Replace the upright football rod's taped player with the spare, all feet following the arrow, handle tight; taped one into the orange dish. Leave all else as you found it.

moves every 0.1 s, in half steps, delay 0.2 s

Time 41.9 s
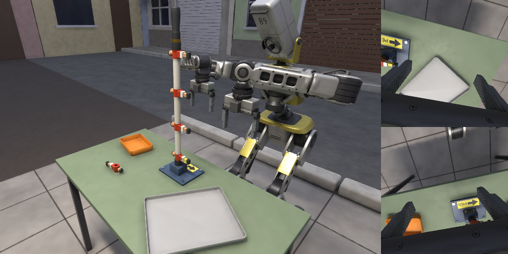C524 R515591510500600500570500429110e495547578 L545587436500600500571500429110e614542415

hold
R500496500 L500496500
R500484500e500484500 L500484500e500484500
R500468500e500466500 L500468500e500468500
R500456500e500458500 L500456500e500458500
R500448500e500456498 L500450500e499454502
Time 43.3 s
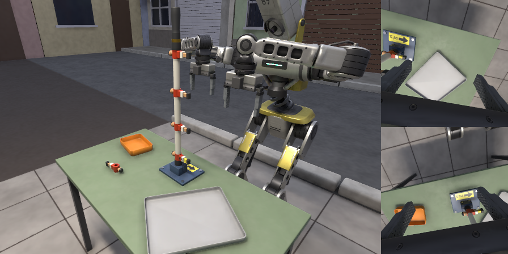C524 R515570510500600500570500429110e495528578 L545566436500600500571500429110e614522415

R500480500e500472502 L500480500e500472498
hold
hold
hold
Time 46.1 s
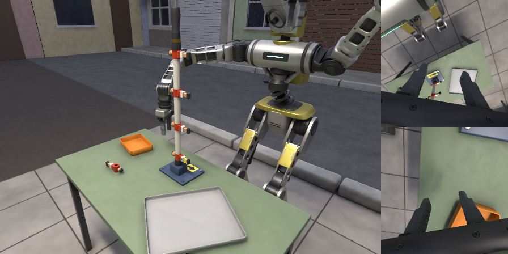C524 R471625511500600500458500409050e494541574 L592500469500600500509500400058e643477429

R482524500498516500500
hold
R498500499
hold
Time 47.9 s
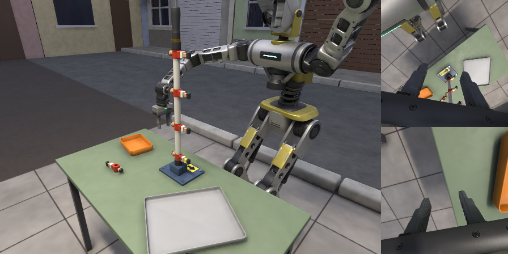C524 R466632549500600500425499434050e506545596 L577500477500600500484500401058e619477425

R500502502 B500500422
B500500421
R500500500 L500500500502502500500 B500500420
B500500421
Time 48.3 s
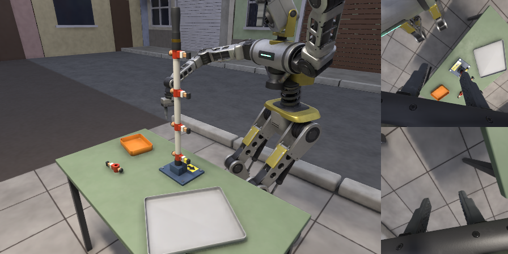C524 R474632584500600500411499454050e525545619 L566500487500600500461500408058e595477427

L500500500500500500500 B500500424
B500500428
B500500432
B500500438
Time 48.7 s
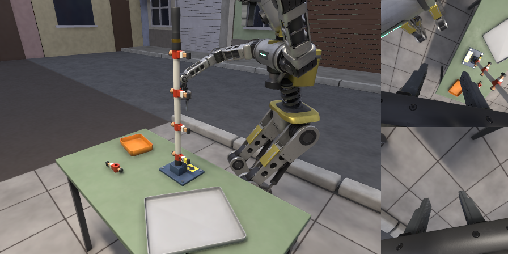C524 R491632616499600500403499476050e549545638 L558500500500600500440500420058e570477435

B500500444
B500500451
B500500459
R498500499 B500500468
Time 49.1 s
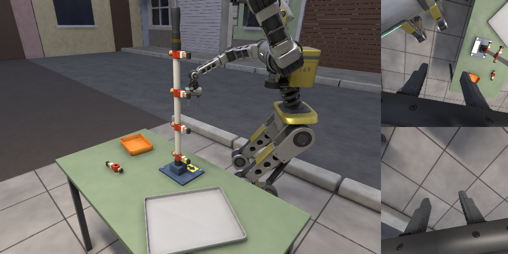C524 R510632637499600500400499494050e571545649 L553500511500600500426500433058e553477445

B500500478
B500500487
R500500498 L500500498 B500500496
B503500506
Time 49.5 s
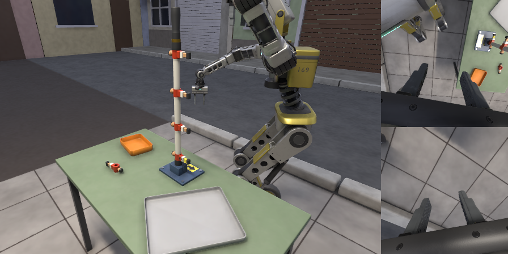C524 R519632646499600500400499503050e584545652 L552500516500600500420500440058e545477452

B506500516
B510500525
R498500499 L500500500500498500500 B514500534
B518501543
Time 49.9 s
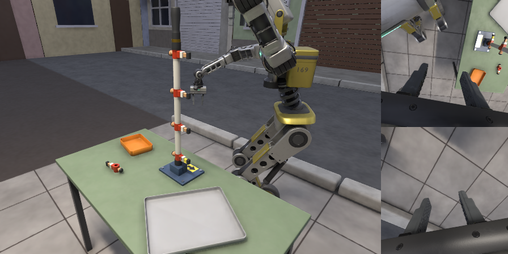C524 R514632643499600500400499501050e581546652 L550500515500600500422500437058e545477451

R498500499 B521501551
L500500498 B524501558
B526502564
B528502569
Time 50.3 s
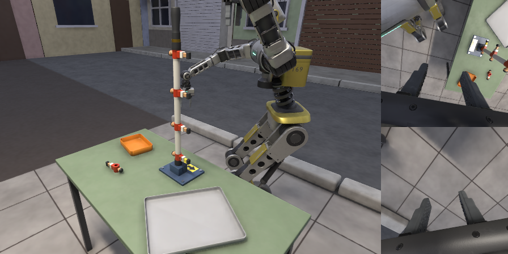C524 R491632629499600500401499486050e558546648 L545500507500600500432500427058e548477444

R500500498 B530502573
B531502576
B532502578
B532502579
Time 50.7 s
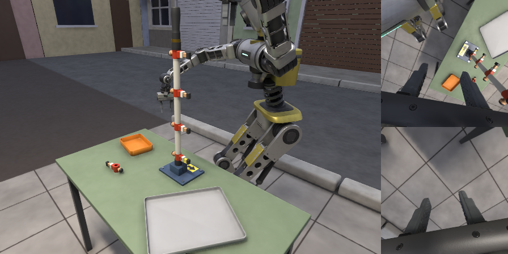C524 R460632602500600500406499465050e522546635 L539500495500600500450500414058e555477434

B532503579
B532503578
B531502575
B529502571
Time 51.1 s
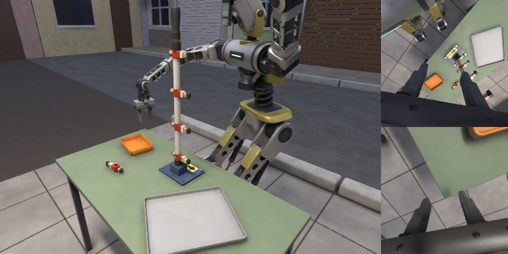C524 R432632563500600500417500444050e485546611 L535500479500600500472500404058e566477424

B526502565
B524501560
B522501553
B519501545
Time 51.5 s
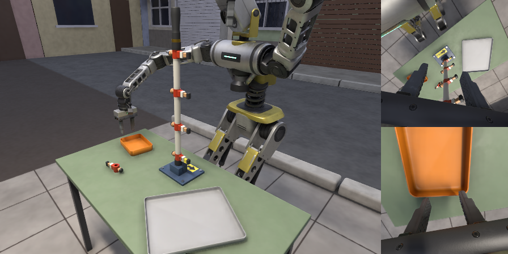C524 R417632526500600500431500427050e457546582 L535500464500600500493500400058e577477417

B515501537
R500498502 B511500529
B507500519
R499500502500500500500 B504500509
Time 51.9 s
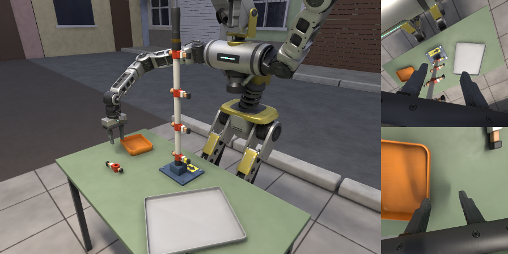C524 R412632501500600500441500419050e443546560 L537500456500600500506500400058e585477414

hold
R500500502
hold
hold
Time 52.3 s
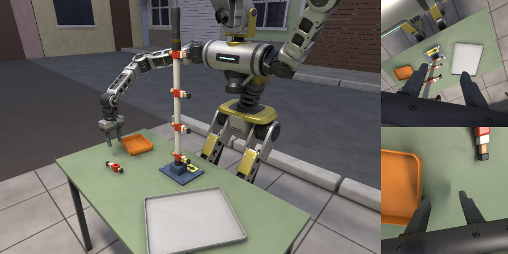C524 R411632496500600500443500418050e440546554 L537500454500600500509500400058e587477413

hold
R503500481 L481506507
R508500457 L460512514
R512500429 L436514518
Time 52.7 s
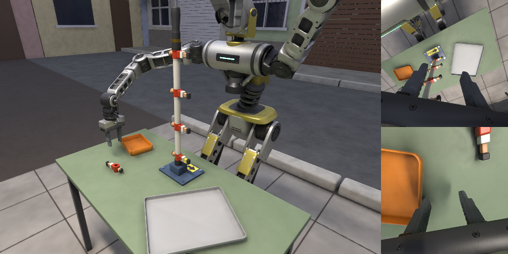C524 R411632496500600500443500418050e440546555 L537500454500600500509500400058e587477414

R516500414 L418512520e436490526
R518500407 L410502518e432488533
R517500409500498500500 L413492513e432490535
R513500427 L432488506e446494532
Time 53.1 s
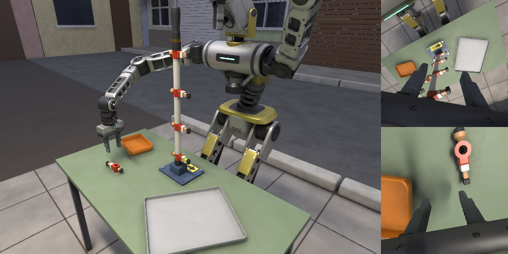C524 R414632480500600500443500417050e440548543 L522503458500600500509500400058e577476417

R508500451 L453490503
R504498476 L476492504
hold
hold
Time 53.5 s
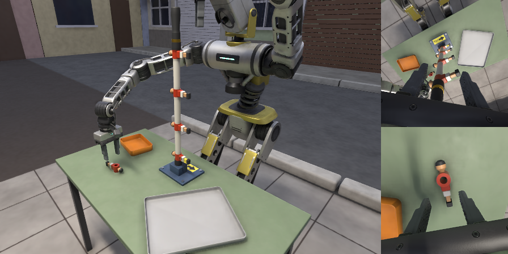C524 R416632467500600500444500417050e442550528 L509501460501600500509500400058e564474424

hold
R500520500 L483500496
R500540498 L465500492
R501552498 L455502492
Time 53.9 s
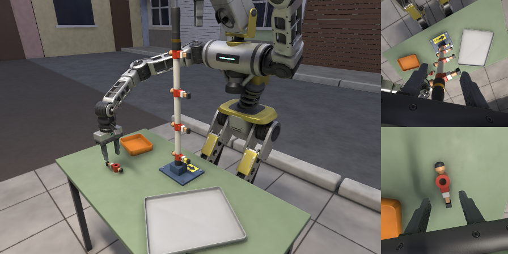C524 R416632466500600500444500417050e442550527 L508500460500600500509500400058e564474424

R501550498500502500500 L453502493
R501542498 L453502495
R500530500 L455502494
R500518500 L460500497
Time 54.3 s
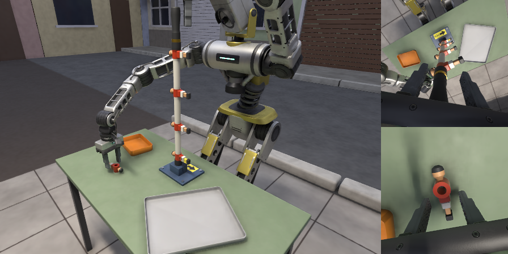C524 R417643465500600500443500418050e445556524 L498500458500600500509500400058e557476428

R500508498 L467500498
L481500498
hold
hold
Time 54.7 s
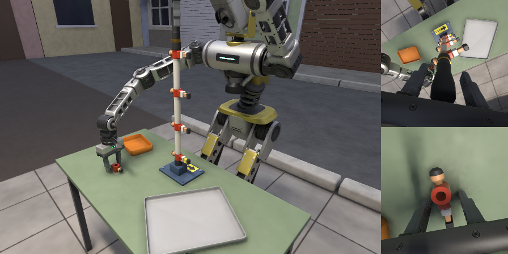C524 R417647465500600500443500418050e447558521 L490500458500600500509500400058e550477432

R500500502500500500463
hold
hold
hold
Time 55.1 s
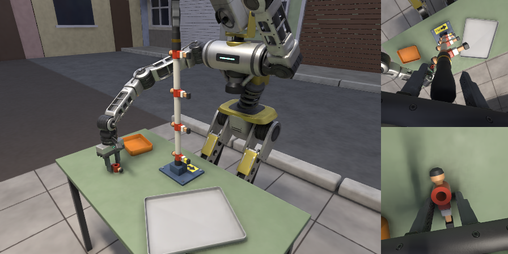C524 R417647465500600500443500418023e447558522 L490500458500600500509500400058e549477433

L500500500500500500462
hold
hold
hold
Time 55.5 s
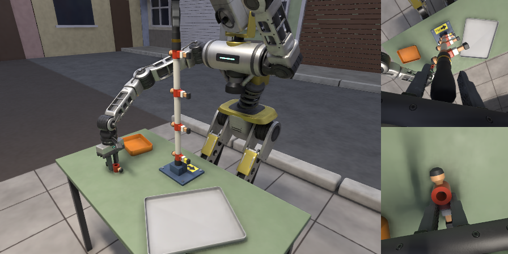C524 R417647465500600500443500418019e447558522 L490500458500600500509500400034e549477433

L501500498500492500500
L501500498500454500500e513484509
L501500498500412500500e522470523
L501500498500394500500
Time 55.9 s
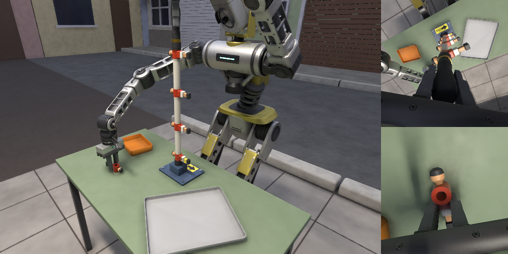C524 R417647465500600500443500418019e447558522 L490500458500600500515500401030e550477433

R500496500 L501500498500390500500e515478521
R500476500 L501500498500390500500
R500450498 L501500498500390500500
R501424498500506500500 L501500498500390500500e512482524
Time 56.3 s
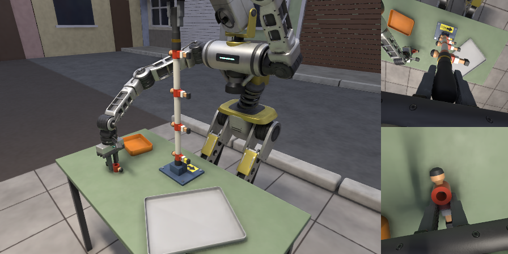C524 R417646465500600500443500418019e447558522 L490500458500600500580500441030e554472437

R507412496500512500500 L501500498500390500500
R513438493502522500500 L501500498500392500500
R516474488502532500500 L501500498500392500500
R519494487500536500500 L501500498500390500500
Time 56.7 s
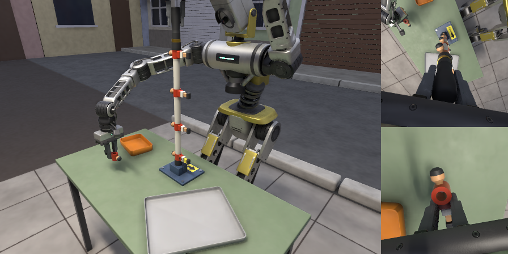C524 R418630465499600499438499421019e442550527 L490500458500600500598500518030e556468442

R519498487500536500500 L501500498500390500500
R519500487500538500500 L501500498500390500500
R519500485500538500500 L501500498500390500500
R519500487500536500500 L501500498500390500500e502496508
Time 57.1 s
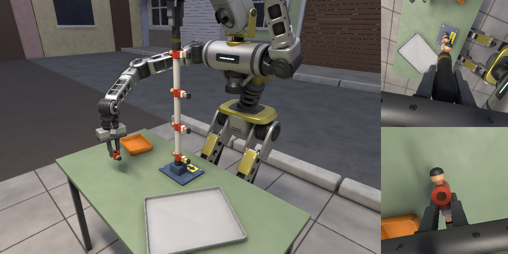C524 R422628462500600500419500441019e442548527 L490500458500600500554500584030e558466446

R519500487500536500500 L501500498500392500500e500500498
R518500487500538500500 L501500498500392500500e499500496
R518500487500538500500 L501500498500390500500e500500498
R519500487500536500500 L501500498500390500500
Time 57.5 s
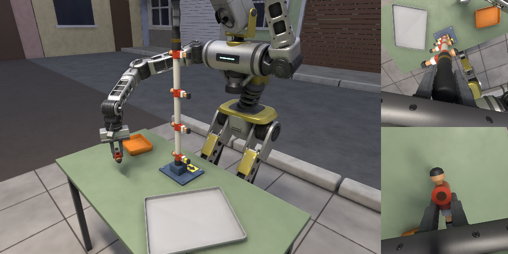C524 R426628459500600500406500466019e443549525 L490500458500600500475500597030e558465449

R519500487500536500500 L501500498500392500500e501500504
R518500487500538500500 L501500498500392500500e499502494
R518500487500538500500 L501500498500392500500e501500498
R520500489500536500500 L501500498500392500500e502498501
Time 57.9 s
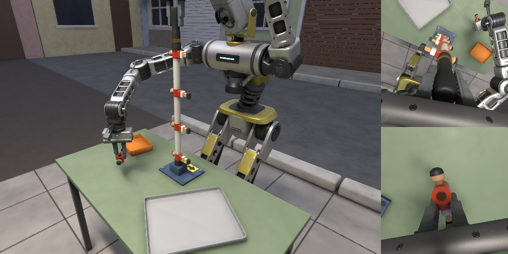C524 R430628456500600500400500494019e443549523 L490500458500600500412500547030e558465449

R519500487500536500500 L501498498500392500500e501500498
R519500487500536500500 L501498498500392500500e501500496
R518500487500538500500 L501498498500398500500
R518500489500538500500 L501500498500436500500
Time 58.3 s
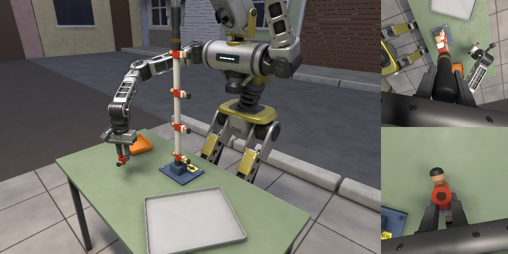C524 R434628453500600500403500523019e444549521 L490500458500600500405500468030e558465449

R519500487500536500500 L501500498500478500500
R519500487500536500500
R518500487500538500500
R518500487500538500500
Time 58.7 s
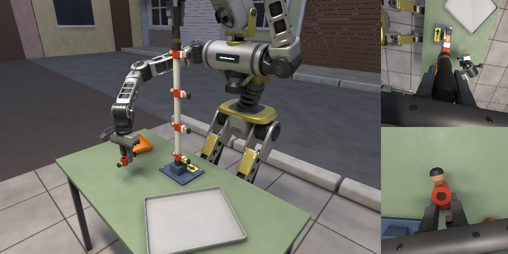C524 R438628451500600500413500549019e445550519 L490500458500600500424500435030e559464450

R519500487500536500500
R519500487500536500500
R518500487500536500500
R518500487500538500500e503496489
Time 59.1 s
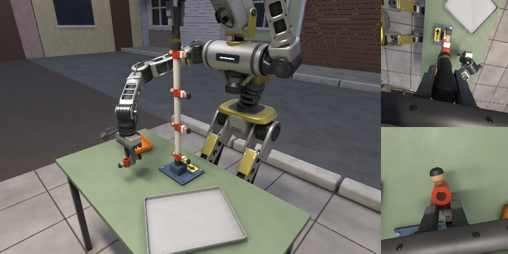C524 R442628448500600500430500572019e446551517 L490500458500600500424500435030e559464450

R519500487500538500500
R519498487500536500500
R520500489500536500500
R519500487500538500500
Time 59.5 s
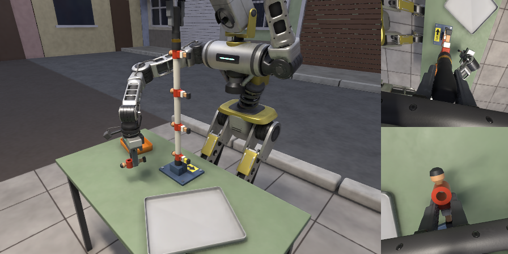C524 R446628445500600500454500589019e447551514 L490500458500600500424500435030e559465450

R518500487500538500500
R518500487500536500500
R518500487500534500500
R511500493500522500500
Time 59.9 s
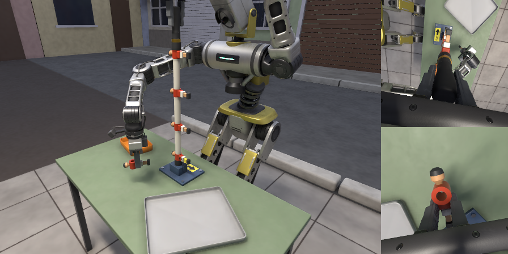C524 R450628443500600500481500598019e449551512 L490500458500600500424500435030e559465450

hold
R500500500
hold
R501500498500502500500
R509498494500516500500
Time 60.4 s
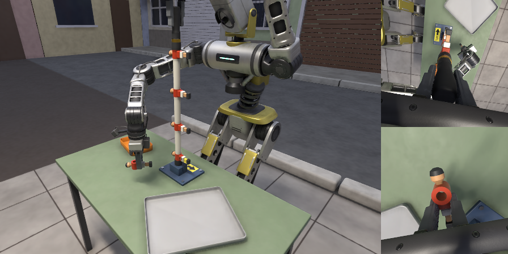C524 R452628442500600500494500600019e450552511 L490500458500600500424500435030e559465450

R516498490500530500500
R518500487500536500500
R518500487500536500500
R518500487500536500500
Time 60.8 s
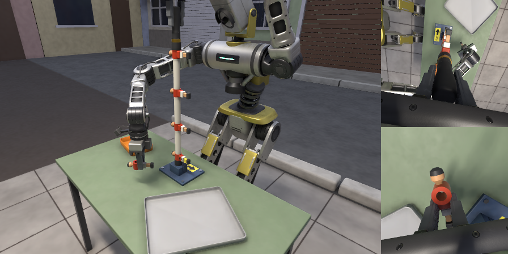C524 R455628440500600500509500600019e450552510 L490500458500600500424500435030e559465450

R519500487500536500500
R519500487500538500500
R519500487502538500500
R519500487502536500500
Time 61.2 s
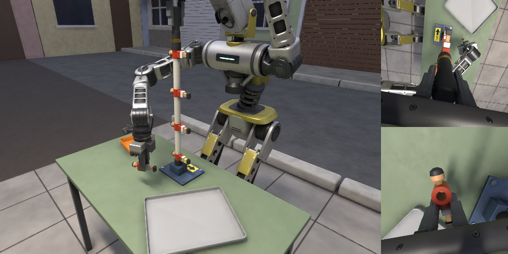C524 R459628437500600499536500593019e452553507 L490500458500600500424500435030e559465450

R520502489500536500500
R518514489500536500500
R518532487500532500500
R510558491500522502500
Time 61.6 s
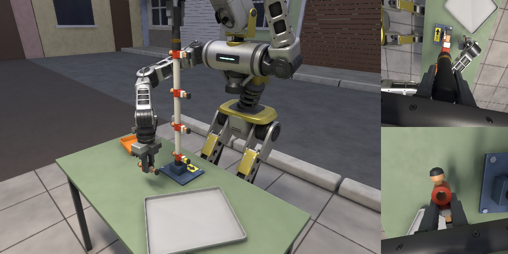C524 R463629435500600500561500579019e454554504 L490500458500600500424500435030e559465450

R505576497
R500562500
R500538500498500500500
R500524500
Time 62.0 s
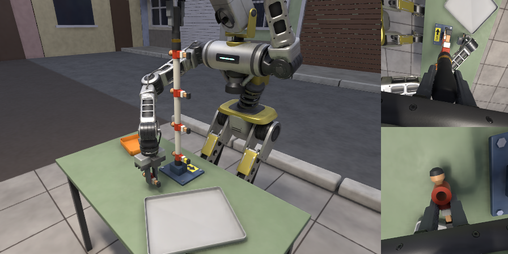C524 R465642433500600501571500570019e460561501 L490500458500600500424500435030e559465450

R500518500
hold
R500502500
hold
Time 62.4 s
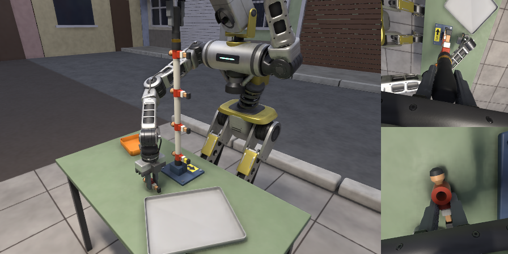C524 R465647433500600500571500570019e463564500 L490500458500600500424500435030e559465450

hold
R500502500500500500530 L501500498500546500516
L501500498500592500500
L500500498500608500500
L498500500500608500500
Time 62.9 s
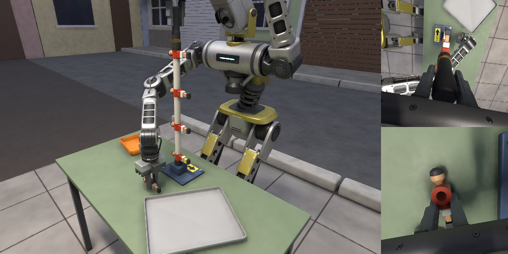C524 R465647434500600500571500570031e463564500 L490500458500600500416500445046e558465449

L500500502500606500500
R500496500 L500498500500606500500
R500476500 L500500500500608500500
R499450502 L500500500500608500500
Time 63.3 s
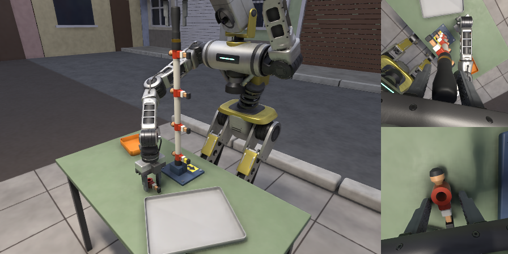C524 R465647433500600500571500570049e463564500 L490500458500600500403500523046e556468443

R497430515500498500500 L500500500500606500500
R499422531502492500510 L500500500500606500500e490512484
R496432550502480500500 L500500500500608500500
R495446565500470500500 L500500500500608500500e494508491
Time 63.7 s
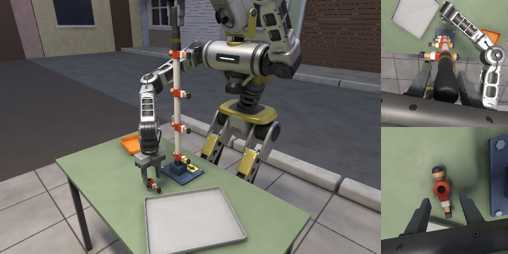C524 R464637435500600500571501571049e458559503 L490500458500600500451500587046e553472438

R496454561502464500500 L498502500500606500500e497504497
R497454548502462500500 L500500502500606500500e498502499
R497456538502462501500 L500500500500608500500e498504499
R496456534502464501500 L500500500500608500500e500500500
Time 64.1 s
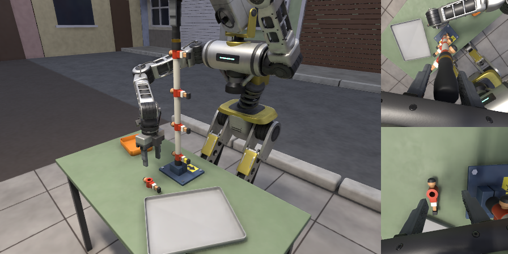C524 R464624447499600500555501584059e447552515 L490500458500600500529500596046e552474435

R497454532502464501500 L500500500500608500500e500500500
R496452528500462502500 L500500500500608500500e500498500
R496454526501462504500 L500500500500606500500e500498502
R497454523501464504500 L500500500500606500500e498500500
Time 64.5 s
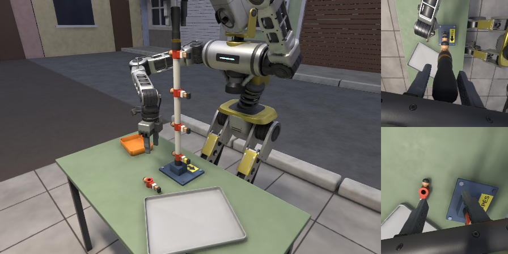C524 R463614455498600501529500596059e443546522 L490500458500600500590500544046e552474435

R497454523501464504500 L500500500500608500500e500500500
R497454521499464504500 L500500500500608500500e498500500
R497454521499464506500 L500500500500608500500e498500500
R498454519499462506500 L500500500500608500500e500498502
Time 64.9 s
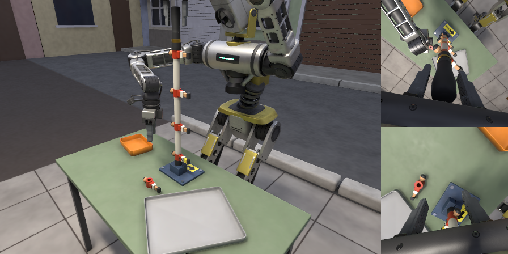C524 R462603460495600500501501600059e440539528 L490500458500600500593500464046e552474435

R498454517499462506500 L500500500500606500500e498500500
R496454517499464504500 L500500502500592500474
R498454517499464504500 L500500500500516500500
R497454515498464507500 L500500500500434500500
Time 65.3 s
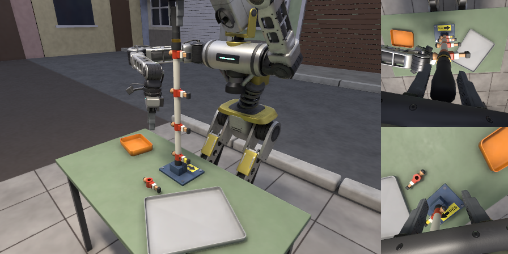C524 R462593465490599496472501596059e439534533 L490500458500600500538500408046e552474435

R497454513496464507500 L501500498498398499500e514482517
R499454513495464505500 L501500498500390498500
R499454515495464505500 L501500498500388498500
R497456513496464507500 L501500498498388499500e514482525
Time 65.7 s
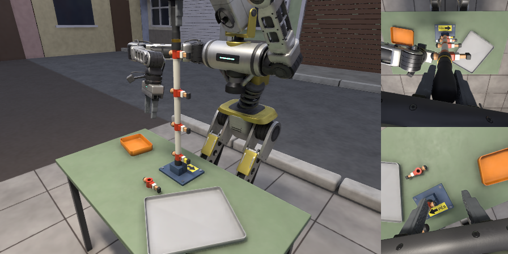C524 R461583468487599491446501584059e438529539 L490500458500600501560501420031e553473436

R498456511494464508500e501478531 L501500498500388498500
R498454511493464506500e502476534 L501500498500390498500
R498454511493466504500e503484536 L501500498500390498500
R500454510491466504500 L501500498500390498500
